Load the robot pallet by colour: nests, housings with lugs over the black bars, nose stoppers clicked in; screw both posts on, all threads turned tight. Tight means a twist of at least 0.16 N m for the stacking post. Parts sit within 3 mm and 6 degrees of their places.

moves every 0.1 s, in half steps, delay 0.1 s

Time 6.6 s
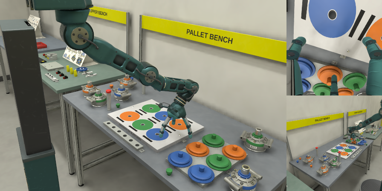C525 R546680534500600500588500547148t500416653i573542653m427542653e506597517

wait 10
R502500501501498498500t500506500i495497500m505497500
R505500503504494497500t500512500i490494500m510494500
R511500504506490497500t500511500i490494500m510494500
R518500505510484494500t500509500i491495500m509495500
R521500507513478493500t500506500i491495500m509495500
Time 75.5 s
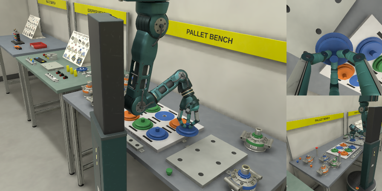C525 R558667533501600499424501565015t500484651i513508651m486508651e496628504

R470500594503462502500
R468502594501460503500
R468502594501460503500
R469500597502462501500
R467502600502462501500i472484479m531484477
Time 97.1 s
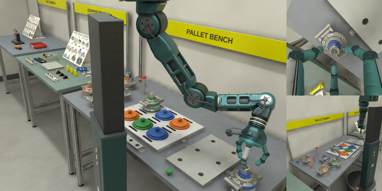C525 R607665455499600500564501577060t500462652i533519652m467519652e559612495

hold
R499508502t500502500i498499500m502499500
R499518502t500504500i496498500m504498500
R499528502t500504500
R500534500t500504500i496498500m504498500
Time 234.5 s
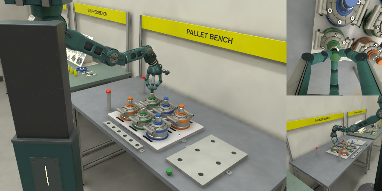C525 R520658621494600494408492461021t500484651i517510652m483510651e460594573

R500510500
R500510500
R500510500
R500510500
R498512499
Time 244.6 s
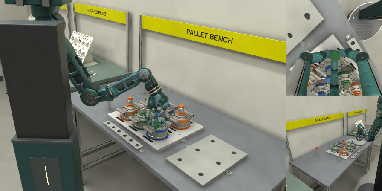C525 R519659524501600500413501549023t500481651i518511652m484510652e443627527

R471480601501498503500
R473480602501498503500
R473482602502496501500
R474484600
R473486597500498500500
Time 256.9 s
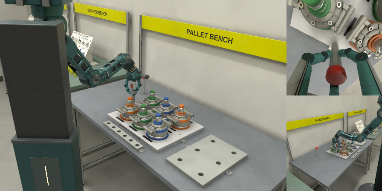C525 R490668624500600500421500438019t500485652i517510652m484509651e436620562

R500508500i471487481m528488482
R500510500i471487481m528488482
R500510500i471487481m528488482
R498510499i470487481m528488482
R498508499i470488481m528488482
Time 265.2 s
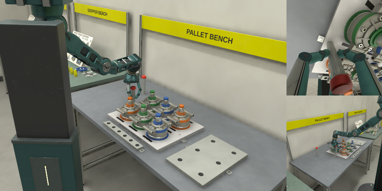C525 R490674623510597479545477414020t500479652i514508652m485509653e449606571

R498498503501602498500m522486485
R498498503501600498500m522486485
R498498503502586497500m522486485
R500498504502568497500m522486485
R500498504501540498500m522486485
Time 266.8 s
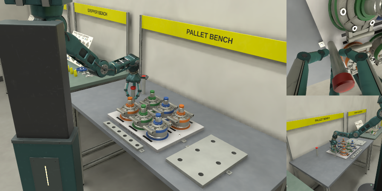C525 R490674624502597477507477403028t500475652i519511653m482510653e447608570

R497498501502398501500t500501500i500500499
R497498501502398501500
R498500499500398500500i499500499
R499500497499398502500
R499500497499398502500
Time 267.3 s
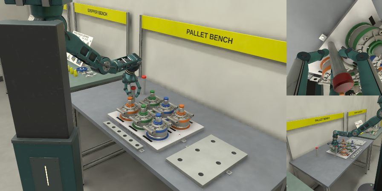C525 R489674624520597489584477451029t500476652i519511652m481511653e450604573

R501498498500398500500
R499498497500398500500
R499498497498398499500
R499498497498398499500i502501500m498501499
R501498498500398500500
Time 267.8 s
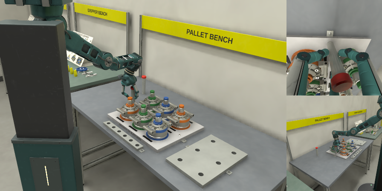C525 R490673624521597510588477541029t500476652i519511652m480511653e451600576

R503498499500398500500i503502501
R501500498498398499500t500499500i502501501
R500500500498396499500
R500500500498396499500
R502500501498398499500
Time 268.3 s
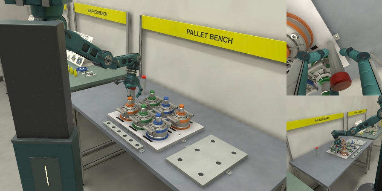C525 R490673624504597523516477596033t500475652i521512652m479512652e450600577

R502500501500398500500
R502500501500398500500
R502500501498398499500
R501500503498398499500
R501500503501398498500
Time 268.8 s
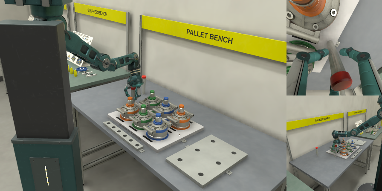C525 R490673624484597516430477568033t500475652i521512652m479512652e447603576

R499500502501398498500
R501500503500398500500
R501500503500398500500
R501500503500398500500
R499500502501400498500
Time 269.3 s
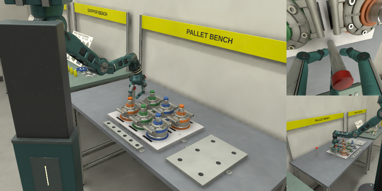C525 R490673625478597495404477482033t500475652i521512652m479512652e445608572

R500500500501414498500
R500500500500432500500
R500500500500462500500
hold
R498500499502498501500
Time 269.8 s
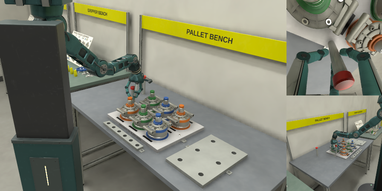C525 R490673625483598485425478438033t500475652i521512652m479512652e445609571

hold
R500500500500500500500
R500500500
Rt500502500i498499500m502499500
R499502497500504500500t500504500i496498500m504498500
R500502496497508501500i496497500
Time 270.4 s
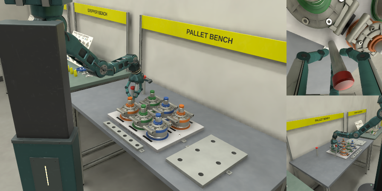C525 R490673624483598486425478438030t500477652i520512653m480512652e445610570

R500502496t500504500i496497500m504498500
R501500498500508500500t500504500i495497500m504498500
R501500498500530500500t500499500i499500499m504498500
R501500498500554500500t500503499i495497498m504498498
R499502497500578500500t500509496i487493493m512493493
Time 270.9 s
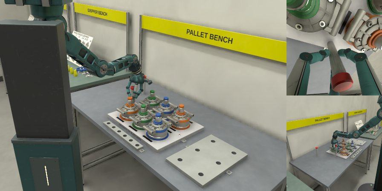C525 R490673624479597490412477458024t500479652i517510653m483510653e445609571

R499500497500594500500t500513494i484491491m515491491
R499500497498600499500t500513494i484491491
R499500497498602499500t500515493i483490490m516490490
R499498497500604500500t500516493i481489489m518489489
R499498497500604500500t500517492i480488488m519488488
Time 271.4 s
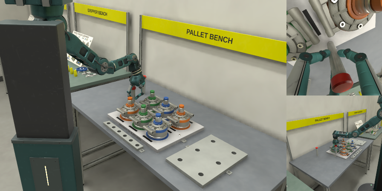C525 R490674624480597510413477545021t500480652i516509652m484509652e446606574

R497498496498602499500
R497498498498602499500t500516492
R497498498500602500500
R497498498502602501500
R497498498502602501500
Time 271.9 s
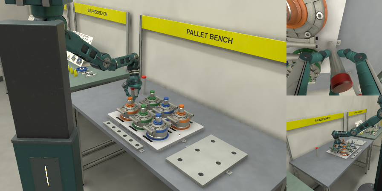C525 R490674624498597522487478597020t500481652i515509652m484509652e449601577

R496498500500602500500
R496498500500602500500
R497498501500602500500
R497498501502602501500
R496498503502602501500
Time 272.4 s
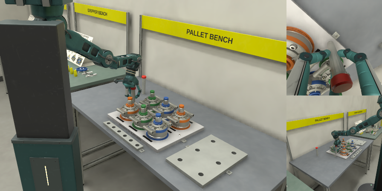C525 R490674624516597516566478572020t500481652i515509652m484509652e451598578

R496498503500602500500
R498498503500602500500
R498498503501602498500
R498498503501602498500
R499498502503602499500i481488488m519488488
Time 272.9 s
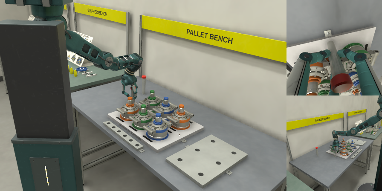C525 R490674624522597496597477488020t500481652i516509652m484509652e451600576

R501498503503604499500i481488488m519488488
R501498503501602498500i481488488m519488488
R501498503499602497500i481488488m519488488
R501498503500604496500i481488488m518488488
R502498501502604497500i481487488m518488488
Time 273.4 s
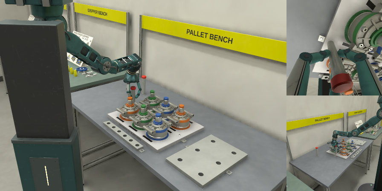C525 R490674624508597478537477410020t500481652i516509652m485509652e448607571

R502498501502602497500i481487488m518487488
R502498501499600497500i481487488m518487488
R502498501499586497500i481487488m518487488
R502498501499568497500i481487488m518487488
R502498501499540497500i481487488m518487488
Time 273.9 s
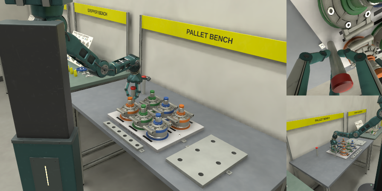C525 R490674624490597479463477410020t500481652i516509652m485509651e446609570

Ri481487488m518487488
Ri481487488m518487488
Ri481487488m518487488
Rt500512494i485490492m514490492
R501498503499496497500t500504499i495496498m505497498
R501498503499490497500t500499500i501500500m499500500
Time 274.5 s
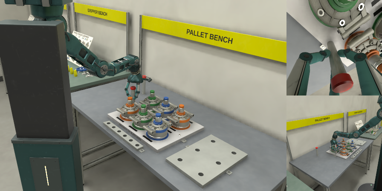C525 R490674624489597480453477415021t500480652i516509652m484509652e446609570

R498498503499468497500t500499500
R499500502501442498500t500498499i501501499m498501499
R499500502500420500500t500498500i501500499m498501500
R500500500498406499500m497501500
R498498499500398500500t500499500
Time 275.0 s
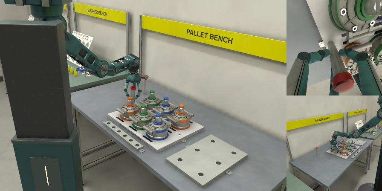C525 R490674624500597477498477403027t500478652i519511652m482510652e446609570

R498498499499398502500
R498498499500398500500
R498500499500398500500i502501500
R499500497497396501500t500499500m499501500
R499498497497398501500
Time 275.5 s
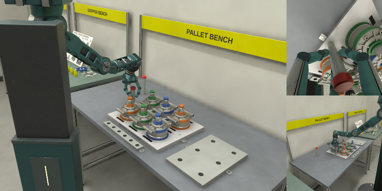C525 R490674624519597487579477443029t500477652i520511652m481511652e449606572

R499498497499398502500t500499501m498501501
R499500497499398502500t500499501
R499498497500398500500
R499500497498398499500
R501500498497398501500
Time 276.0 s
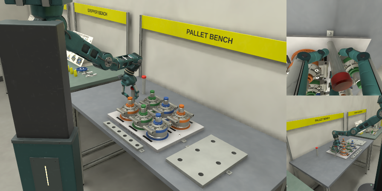C525 R490673624522597510588476541032t500475653i521512652m479512653e451600576

R501498498497398501500
R501498498500398500500
R503500499500398500500
R503500499498396499500
R500500500498396499500
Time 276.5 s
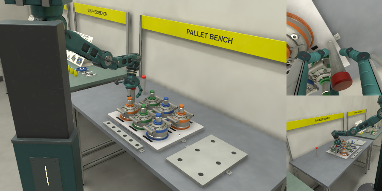C525 R490673624507597522526477594032t500475653i521512652m479512653e450599577

R499500502497398501500
R501500503498398499500
R503500502500398500500
R502500501500398500500
R502498501498398499500
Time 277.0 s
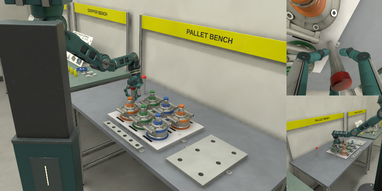C525 R490673624486597517438477575032t500475653i521512652m479512653e447603576

R499502502498398499500
R500500504500398500500
R499500502500398500500
R501500503500398500500
R499502502500400500500
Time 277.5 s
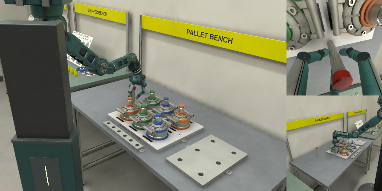C525 R490673624478598497403478491032t500475653i521512652m479512653e445608573

R499500502500414500500
R500500500500432500500
R500500500501462498500
hold
R498500499502498501500
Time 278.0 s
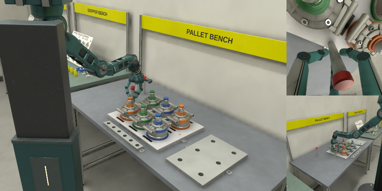C525 R490673624484598485425478438032t500475653i521512652m479512653e445609571

hold
hold
R501500498499504502500t500503500i498499500m503498500
R502500497498508503500t500505500i496498500m505497500
R501500498499508502500t500505500
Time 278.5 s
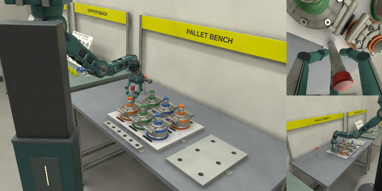C525 R490673624482597486424477439028t500478653i520511652m481511653e445609571

R500500500500508500500t500505500i496498500m505497500
R498500499500528500500t500500499i496498501m501499500
R499500497500554500500t500504498i496497498m505497497
R500502496498578499500t500511495i488493493m513492492
R499500497498594499500t500517493i483490489m519489489
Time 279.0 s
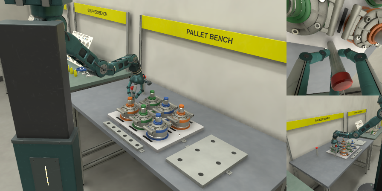C525 R490673624478597492409477465023t500479652i517510653m483510653e445609571

R499500497498602499500t500513494i487492492m515491491
R499498497500602500500t500513494i486492492m516490491
R499498497500602500500
R497498496500602500500t500515493i484491491m518489490
R497498498498602499500t500516492i482489489m520488488
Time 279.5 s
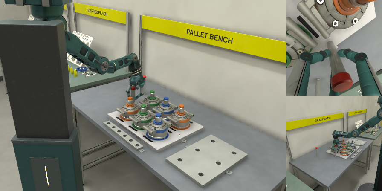C525 R490674624482597514424477560021t500481652i516509652m484509652e446605574

R497498498497604501500t500517491i481489488m521487487
R497498498499602502500m521487487
R497498498500602500500t500517492
R496498500500602500500
R496498500500602500500
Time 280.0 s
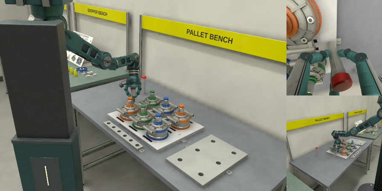C525 R490674623500598522497478598020t500481652i516509652m484509652e449601577

R497498501500602500500
R497498501500602500500
R497498501502602501500
R497498501502602501500
R499498502500602500500
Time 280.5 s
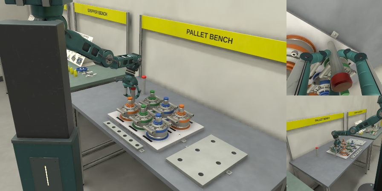C525 R490674624518598513578478558020t500481652i516509652m484509652e452598578

R499498502500602500500
R499498502501602498500m520487487
R501498503501604498500m520487487
R501498503501604498500m520487487
R501498503501602498500m520487487
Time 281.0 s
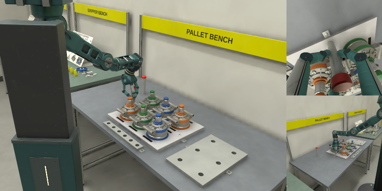C525 R490674624521597492592478469020t500481652i516509652m484509652e451601575

R501498503501602498500m520487487
R502498501501602498500m520487487
R502498501501602498500m520486487
R502498501499602497500m520486487
R503498499499604497500m520486487
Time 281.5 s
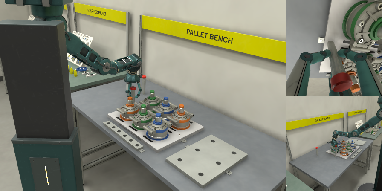C525 R490674624505597478528477407020t500481652i516509652m484509652e449606571

R503498499499600497500m520486487
R503498499499586497500m520486487
R502498501497568496500m520486487
R500498500497540496500m520486487
Rm520486487
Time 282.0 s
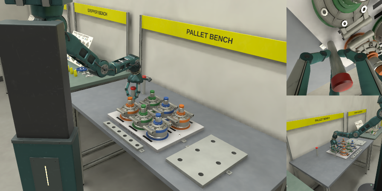C525 R490674624488597480454477414020t500481652i516509652m484509652e446609570

Rm520486487
Rm520486487
Rt500513494i485491491m515489491
R499498502499496497500t500504499i495497498m505496498
R499498502499488497500t500499500i501500500m499500500
R497498501499466497500t500499500m499501500
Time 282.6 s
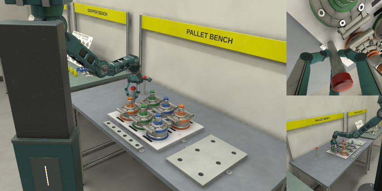C525 R490674624490597480455478414023t500480652i517510652m483510653e446609570

R497500501498444499500t500498499i501501499m498501499
R498500499498420499500t500498499i501501499
R498498499500404500500t500497500i501501499m497502500
R498498499499398502500t500498500
R498500499499398502500
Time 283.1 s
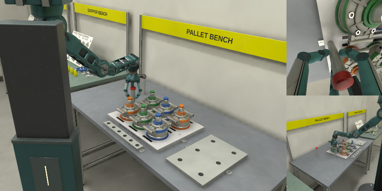C525 R489674624507597478526477406029t500477652i520511652m481511652e447608571

R498500499500398500500
R498500499500398500500i501501500m499501500
R498498499499398502500t500499501i501501501
R499498497499398502500
R500500496499398502500
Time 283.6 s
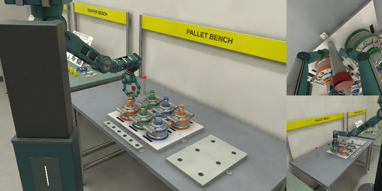C525 R490673624522597492592477468032t500476652i521512652m479512652e450603574

R499500497499398502500
R499498497500398500500
R499498497498398499500
R501498498498398499500
R503498499499398502500
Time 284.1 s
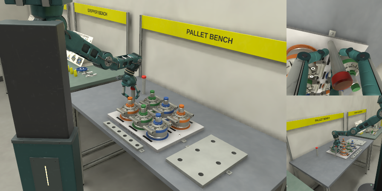C525 R490673624519597513579477557032t500475653i521512652m479512652e451599577

R501500498499398502500
R501500498498396499500
R502500501498396499500
R502500501500398500500
R502500501500398500500
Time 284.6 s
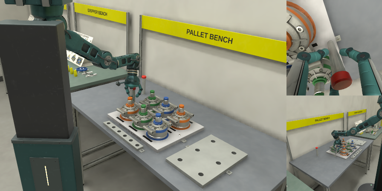C525 R490673624500597523498477597032t500475653i521512652m479512652e449600577

R500500500498398499500
R501500503498398499500
R501500503500398500500
R502500501500398500500
R502500501500396500500
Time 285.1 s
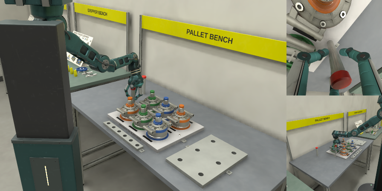C525 R490673624483597514425478562032t500475653i521512652m479512652e447604575

R501500503500396500500
R499500502500398500500
R499500502500398500500
R499500502500400500500
R501500503501414498500
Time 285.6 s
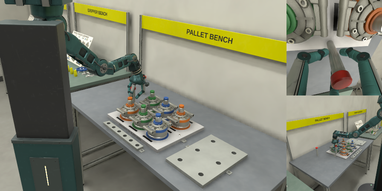C525 R490673624478597493406477473032t500475653i521512652m479512652e445608572

R499500502501432498500
R500500500500462500500
hold
R500500500500498500500
R498500499
